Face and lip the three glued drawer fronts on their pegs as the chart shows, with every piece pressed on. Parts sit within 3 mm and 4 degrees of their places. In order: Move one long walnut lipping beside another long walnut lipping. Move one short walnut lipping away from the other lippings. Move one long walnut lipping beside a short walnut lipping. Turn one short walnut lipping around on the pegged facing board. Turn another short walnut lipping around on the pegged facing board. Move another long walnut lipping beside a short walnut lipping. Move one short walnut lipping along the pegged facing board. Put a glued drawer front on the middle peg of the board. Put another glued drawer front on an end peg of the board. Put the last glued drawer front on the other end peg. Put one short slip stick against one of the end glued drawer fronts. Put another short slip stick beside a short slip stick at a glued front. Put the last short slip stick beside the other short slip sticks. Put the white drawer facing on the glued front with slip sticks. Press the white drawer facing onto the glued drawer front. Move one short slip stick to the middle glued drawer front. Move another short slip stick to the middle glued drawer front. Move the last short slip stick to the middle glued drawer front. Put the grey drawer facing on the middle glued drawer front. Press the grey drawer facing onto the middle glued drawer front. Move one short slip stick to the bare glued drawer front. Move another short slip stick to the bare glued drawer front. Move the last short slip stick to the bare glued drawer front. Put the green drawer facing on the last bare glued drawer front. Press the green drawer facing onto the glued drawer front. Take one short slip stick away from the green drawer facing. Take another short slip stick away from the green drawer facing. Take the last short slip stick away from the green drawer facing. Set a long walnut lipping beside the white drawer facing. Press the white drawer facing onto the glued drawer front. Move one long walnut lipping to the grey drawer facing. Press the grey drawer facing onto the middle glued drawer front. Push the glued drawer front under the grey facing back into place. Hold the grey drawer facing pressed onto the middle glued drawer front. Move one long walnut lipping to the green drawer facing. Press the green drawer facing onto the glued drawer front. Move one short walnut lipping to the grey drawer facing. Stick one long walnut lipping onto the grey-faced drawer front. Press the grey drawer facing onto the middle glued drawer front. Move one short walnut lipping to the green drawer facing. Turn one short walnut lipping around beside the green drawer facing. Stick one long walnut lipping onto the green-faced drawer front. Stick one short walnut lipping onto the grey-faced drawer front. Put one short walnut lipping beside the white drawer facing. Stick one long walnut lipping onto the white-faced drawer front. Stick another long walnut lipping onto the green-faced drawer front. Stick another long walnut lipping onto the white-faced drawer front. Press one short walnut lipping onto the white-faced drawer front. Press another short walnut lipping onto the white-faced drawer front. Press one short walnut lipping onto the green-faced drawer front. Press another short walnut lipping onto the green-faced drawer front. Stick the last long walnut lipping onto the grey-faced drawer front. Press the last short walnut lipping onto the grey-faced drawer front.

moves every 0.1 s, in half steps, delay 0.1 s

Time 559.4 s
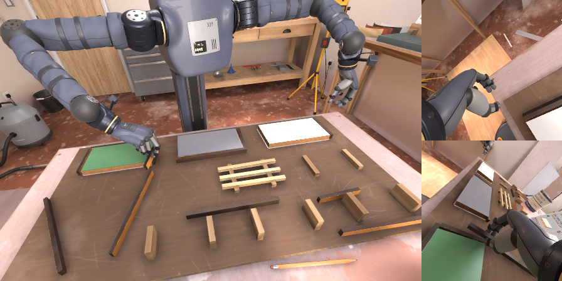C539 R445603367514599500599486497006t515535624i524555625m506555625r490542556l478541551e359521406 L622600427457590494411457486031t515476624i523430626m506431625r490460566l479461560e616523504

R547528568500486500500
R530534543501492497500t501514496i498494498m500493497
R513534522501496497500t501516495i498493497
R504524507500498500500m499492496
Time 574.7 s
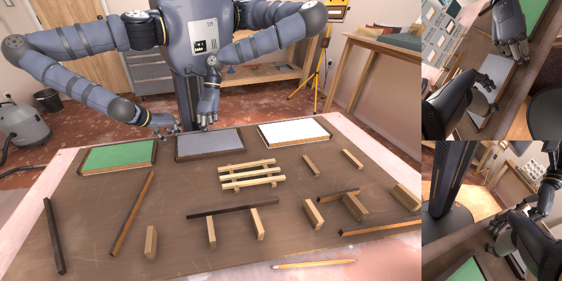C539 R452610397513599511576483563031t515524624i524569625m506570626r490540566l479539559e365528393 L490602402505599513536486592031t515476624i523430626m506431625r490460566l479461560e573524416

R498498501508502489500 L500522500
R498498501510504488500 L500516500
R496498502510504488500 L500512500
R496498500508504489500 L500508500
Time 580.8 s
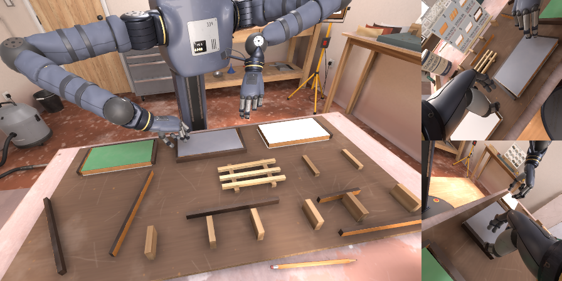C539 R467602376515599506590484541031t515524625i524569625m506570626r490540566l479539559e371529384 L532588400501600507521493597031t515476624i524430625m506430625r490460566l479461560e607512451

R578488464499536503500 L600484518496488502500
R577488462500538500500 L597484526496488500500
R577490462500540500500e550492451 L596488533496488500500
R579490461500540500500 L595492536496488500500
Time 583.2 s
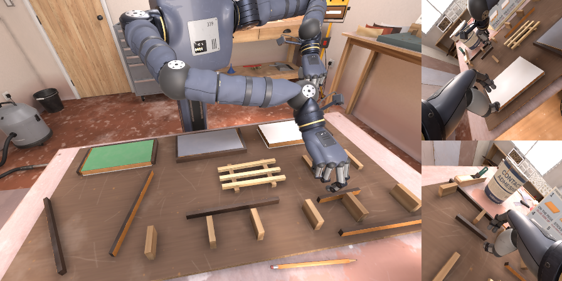C539 R569600327504599487530487405031t515524625i524569625m506570626r490540566l479539559e476545365 L581583415499600500501500600031t515476624i524430625m506430625r490460566l479461560e614521512

R524538486500514500500
R509534491500508500500
hold
R499508498
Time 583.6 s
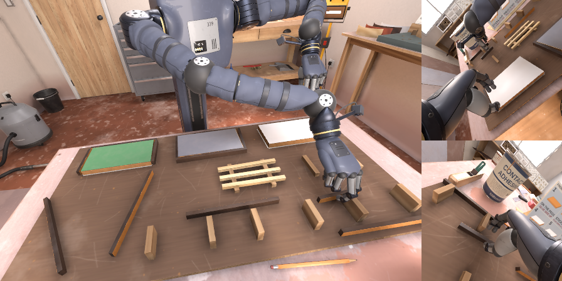C539 R574605324503599487520487403031t515524625i524569625m506570626r490540566l479539559e491547376 L581583415499600499501501600031t515476624i524430625m506430625r490460566l479461560e614521512

hold
hold
hold
R498512501t500507500i500495500m500495500
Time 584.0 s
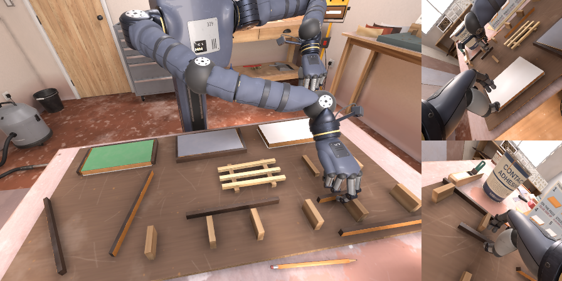C539 R574606324503599487520486403031t515524625i524569625m506570626r490540566l479539559e491547377 L581583415499600499501501600031t515476624i524430625m506430625r490460566l479461560e614521512

R497524504
R497528504m500495500
R498524501t500505500i500495500m500494500
R500514500t500505500i500495500m500495500
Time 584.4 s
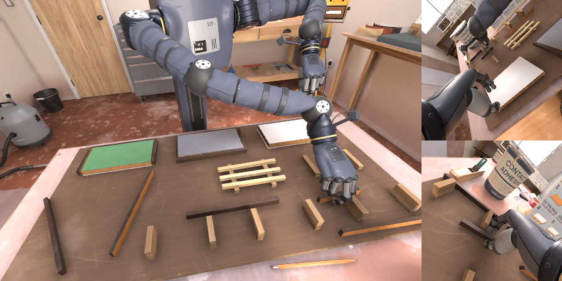C539 R574611324503599487520486403018t515531625i524564625m506564626r490540566l479539559e491550378 L581583415499600499501501600031t515476624i524430625m506430625r490460566l479461560e614521512

Rt500505500i500495500m500494500
Rt500505500i500495500m500494500
Rt500502499i500499500m500499499
Rt501508497i499497499m500497498r500500499
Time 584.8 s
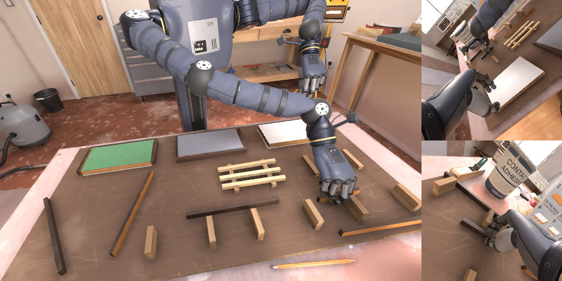C539 R574611325503599487520486403008t515535625i524559626m506558626r490540566l479539559e491550378 L581583415499600499501501600031t515476624i524430625m506430625r490460566l479461560e614521512

Rt501515494i498494497m500494496r500500497l500500497
Rt502520493i498491497m499491496
R500500500t502519493i498490497m499490496r500500497
R500486500i499490497r500500497l501500498
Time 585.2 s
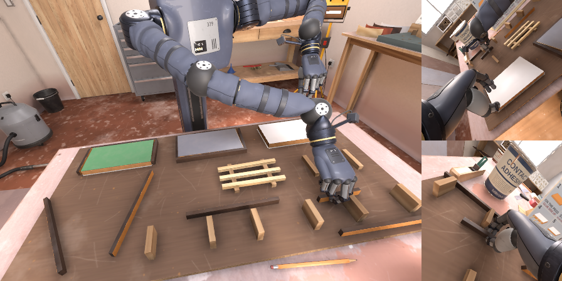C539 R574611325503599487520486403005t515538624i523559625m506558625r490540563l479539557e491550378 L581583415499600499501501600031t515476624i524430625m506430625r490460566l479461560e614521512

R500470500i499490496l501501498
R498452501m500491496r500500497l501501498e486468476
R496442506500496500500t502517493i498491496r500500497l500500498
R486456522500484500500
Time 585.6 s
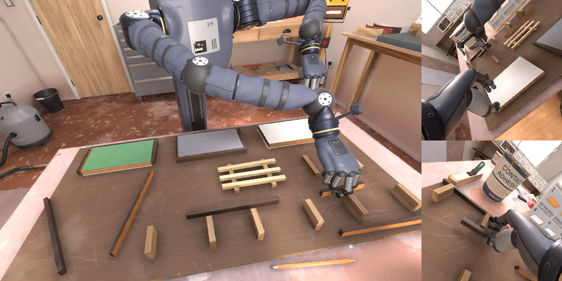C539 R574603325503599486520486403005t515538624i524558625m506558625r490540560l479540554e490546375 L581583415499600499501501600031t515476624i524430625m506430625r490460566l479461560e614521512

R475476539500470500500i498492497m499492496r500501497l500500498
R466492548500464500500
R465498552501464502500
R467502556503462501500t502518493i499491497m500491496r499501499l500501499e432496466
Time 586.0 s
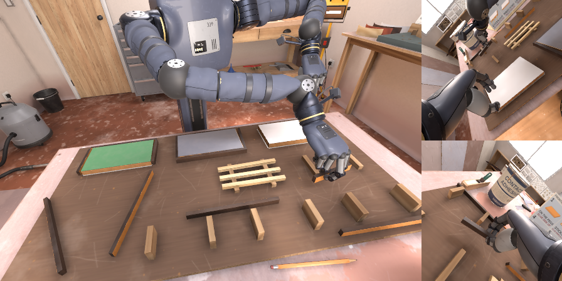C539 R567597335506599487544485411005t515538624i523558625m505558625r491541557l479540552e473544363 L581583415499600499501501600031t515476624i524430625m506430625r490460566l479461560e614521513

R467502556503462501500e437492471
R466504554500462500500e437494475
R466506554500462500500t501518493r500502499l500501499e441496480
R468508553503462501500e447496483
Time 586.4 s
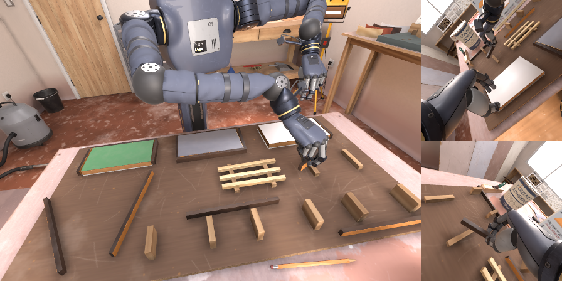C539 R561597346509599488564485425005t516538624i524558625m506558625r490542556l478541551e462544358 L581583415499600499501501600031t515476624i524430625m506430625r490460566l479461560e614521512

R468508553503462501500e449498487
R468510553500462500500e450496489
R466510554500464500500e455492491
R467508552503464501500
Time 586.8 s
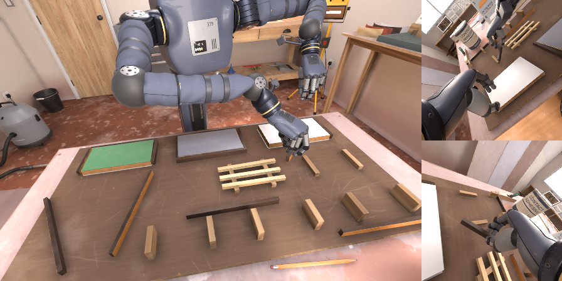C539 R553599359512599492585486449005t515538624i524558625m506558625r490543556l478542551e449543355 L581583415499600499501501600031t515476624i524430625m506430625r490460566l479461560e614521512

R467508552503462501500
R468510553500462500500
R468510553500462500500
R468510553503464501500t500517493m499492496e471480494
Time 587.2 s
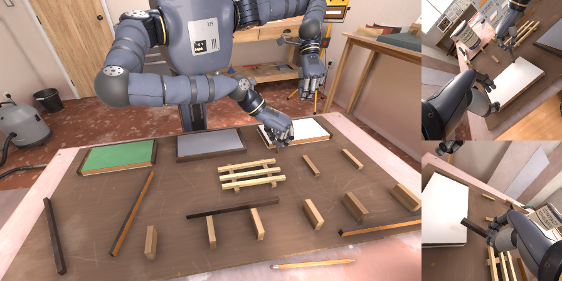C539 R547600369513599495595486471005t515538624i524558625m506558625r490543556l478542551e442542354 L581583415499600499501501600031t515476624i524430625m506430625r490460566l479461560e614521512

R467510552502464499500e475474494
R467514552500462500500e480478496
R469522551501464502500
R475528544503470501500
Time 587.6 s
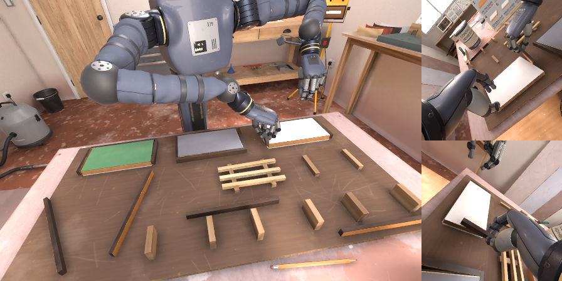C539 R539603382514599499599486502005t515538624i524558625m505558625r490543556l478542551e436539353 L581583415499600499501501600031t515476624i524430625m506430625r490460566l479461560e614521512

R479532535502476499500
R488534521500484500500
R494534510
R499522503
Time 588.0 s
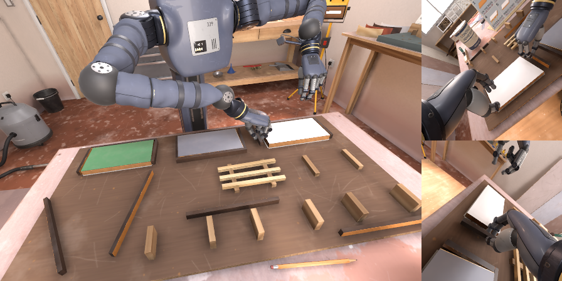C539 R536609387514599501598486514005t515538624i524558625m505558625r490543556l478542551e435540353 L581583415499600499501501600031t515476624i524430625m506430625r490460566l479461560e614521512

R500512500
hold
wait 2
Rt500509497i499495498m500495498
Rt500499500i500499500m500499500
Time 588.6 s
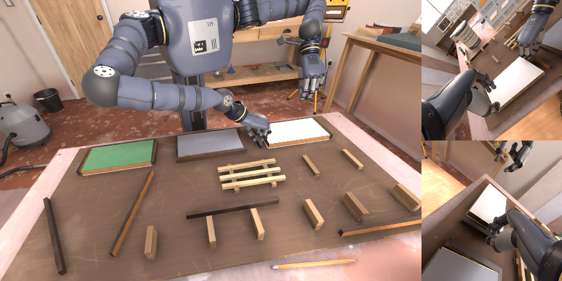C539 R536611387514599502598486514005t515538624i524558625m505558625r490543556l478542551e436542354 L581583415499600499501501600031t515476624i524430625m506430625r490460566l479461560e614521512

Rt500499500i500502500m500502500
Rt500498500i500503500m500503500
Rt500497500i500504500m500504500
Rt500491500i500508500m500508500r500499502l500499501
